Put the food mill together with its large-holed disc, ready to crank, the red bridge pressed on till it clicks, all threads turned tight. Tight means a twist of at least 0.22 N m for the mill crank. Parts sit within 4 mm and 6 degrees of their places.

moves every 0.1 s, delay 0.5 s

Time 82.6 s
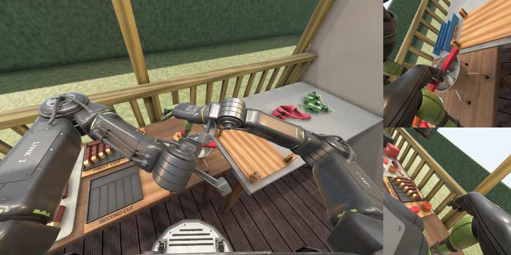C546 R484591333463590521421457545089t517502626i521604625m504607625r487607622l473603603e593581300 L497606307481597514461505408096t515512623i521389622m508398627r487394621l472396602e428554310

hold
R501500500
hold
hold
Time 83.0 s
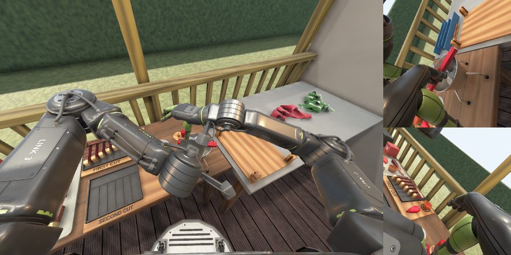C546 R484591333463591521422458545096t515489623i521604625m504607625r487607622l473603603e592581300 L498606307479596516462506408096t515512623i521396625m504394625r487394621l472396602e431553311

hold
R499501499500499500500 L499503498498499500500e499500500
R499503498500498500500 L498507498497498499500e499497499
R500508499 L498515500498498499500e498498500
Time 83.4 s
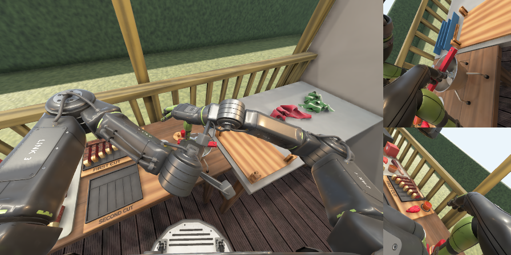C546 R484591333463591521422458545096t515488623i521604625m504607625r487607622l473603603e593581300 L498606307479596515461506408096t515512623i521396625m504394625r487394621l472396602e430553311

R500511499 L500521501e500503501
R499511499 L501517501
R499508500 L501508501
R499504505
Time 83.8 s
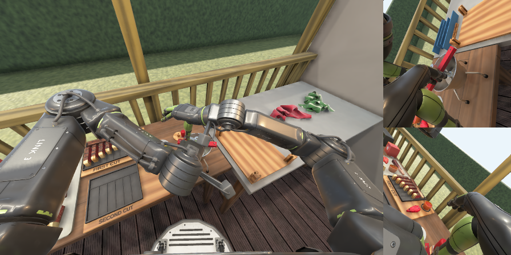C546 R484592333463591521421458545096t515488623i521604625m504607625r487607622l473603603e593581300 L497607307479597513462504407096t515512623i521396625m504394625r487394621l472396602e430553311

R500501512
R506499520
R515499525
R525499520
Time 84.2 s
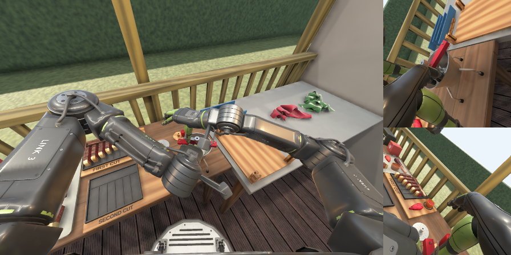C546 R484596333463591520421458544096t515488623i521604625m504607625r487607622l473603603e593584298 L497614307479597512464504407096t515512623i521396625m504394625r487394621l472396602e431553311

R530499511 L500501499
R526498502 L501506501
R518499496 L501510503
R512499492 L501510503
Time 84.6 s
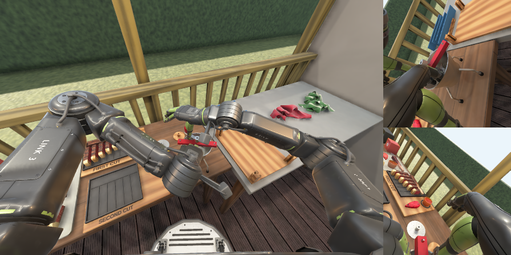C546 R485597338463591520421458544096t516488623i521604625m504607625r487607622l473603603e593583299 L497614308479597512464504407096t515512623i521396625m504394625r487394621l472396602e431554311

R510500489 L500507501
R510499483
R509499477 L499501499
R505499478
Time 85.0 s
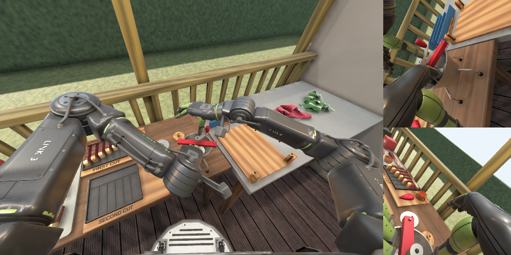C546 R497597344463590520421457544096t515488623i521604625m504607625r487607622l473603603e601580294 L498616308479597512464504407096t515512623i521396625m504394625r487394621l472396602e431555311

R500498483
R499490492
R499483498 Li501498499
R499486500
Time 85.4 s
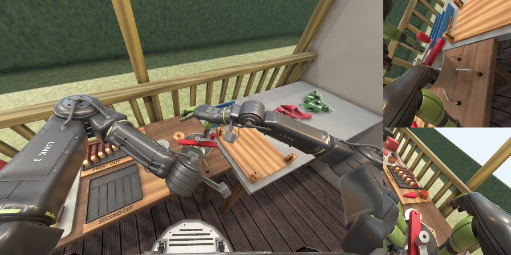C546 R502597338463590521421457544096t515488623i521604625m504607625r487607622l473603603e607579290 L498619309479597512464504407096t515512623i521395625m504394625r487394621l472396602e431557311

hold
hold
hold
Li501496498
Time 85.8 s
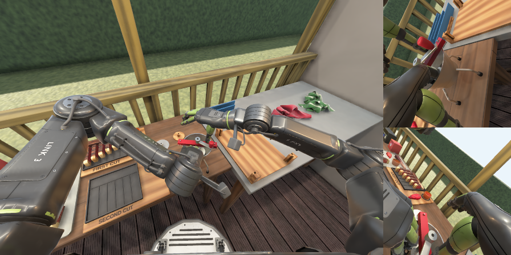C546 R503594333463590521421457544096t515488623i521604625m504607625r487607622l473603603e609579287 L498619309479597512464504407096t515512623i521395625m504394625r487394621l472396602e431557311

hold
R498499499 Li500495498
hold
Li500495498
Li501495498
hold
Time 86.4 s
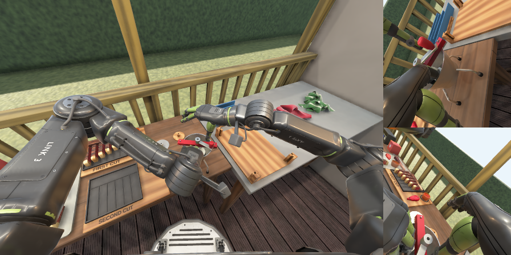C546 R503592333463591520421457544096t515488623i521604625m504607625r487607622l473603603e609577288 L498619309479597512464504407096t515512623i521397625m504394625r487394621l472396602e431557311

hold
hold
R490500485 L499494498500501500500i500496498
R482502473501500500500 L497489496
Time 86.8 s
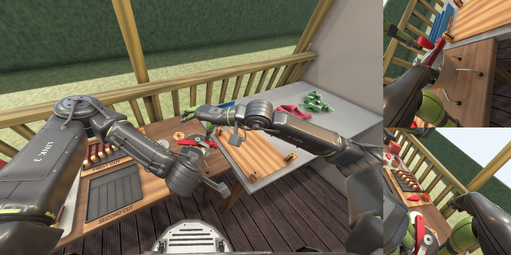C546 R503592333463591520421458544096t515488623i521604625m504607625r487607622l473603603e609577288 L498619309479597512464504407096t515512623i521396625m504394625r487394621l472396602e431557311

R486509478 L496488496500501500500
R495513492 L497490496i500499500
R504510502 L499494498
R509504509
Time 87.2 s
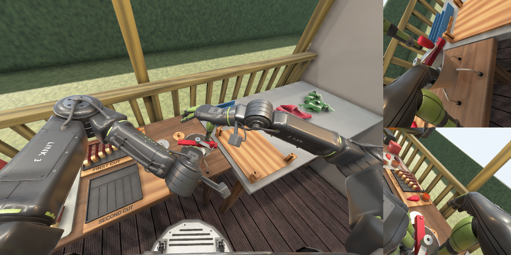C546 R503592333463591520421457544096t515488623i521604625m504607625r487607622l473603603e609577288 L498619309479597512464504407096t515512623i521395624m504394625r487394621l472396602e431557311

R512500519 Li500501500
R509499529 Li500501500
R495499535
R479499533
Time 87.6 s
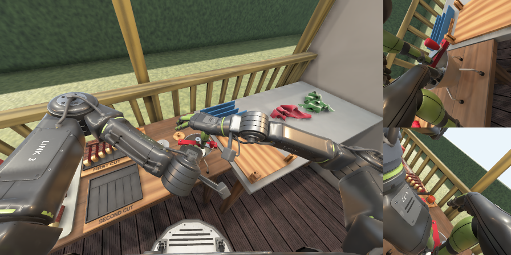C546 R498596326463590521421457544096t515488623i521604625m504607625r487607622l473603603e607581289 L497615308479597512462504407096t515512623i521395624m504394625r487394621l472396602e430554311

R468499519
R465498504
R473498494
R484497491
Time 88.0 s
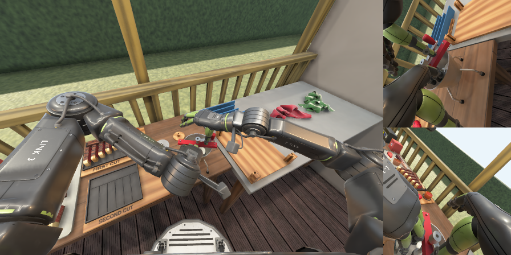C546 R502597334463590521421457544096t516488623i521604625m504607625r487607622l473603603e609579288 L497614308479597512462503407096t515512623i521395624m504394625r487394621l472396602e429554311

R492490493 L500500499
R496483494 L501502500
R495487482 L501506502
R492497470 L501509503
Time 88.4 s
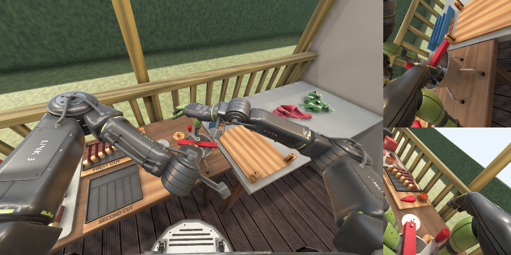C546 R491597343463590520421457544096t515488623i521604625m504607625r487607622l473603603e597581297 L497614308479597512462503407096t515512623i521395624m504394625r487394621l472396602e430554310

R494508476 L500508502
R497513491 L500506501
R499510505
R500504513
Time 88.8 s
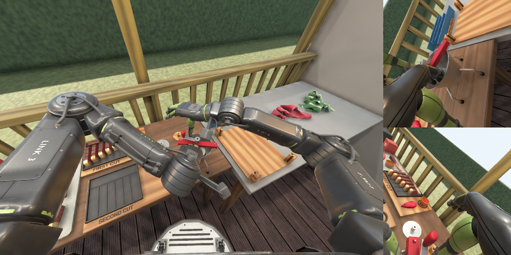C546 R486594340463590521421457544096t515488623i521604625m504607625r487607622l473603603e594580299 L497615308479597512462503407096t515512623i521395624m504394625r487394621l472396602e430555311

R508500522 L500499499
R518499526
R532499518 Li500499500
R541499504t497500500
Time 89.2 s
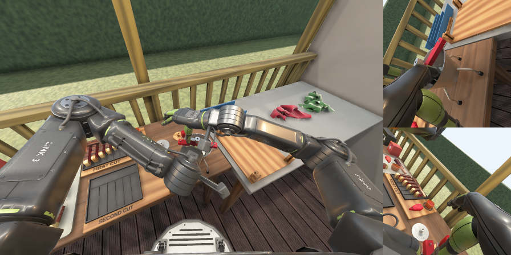C546 R485596332463590521421457544096t515488623i521604625m504607625r487607622l473603603e594583298 L498618309479597512462503407096t515512623i521395624m504394625r487394621l472396602e430557311

R536499485
R524499473 Li501499500
R510499473
R501497481
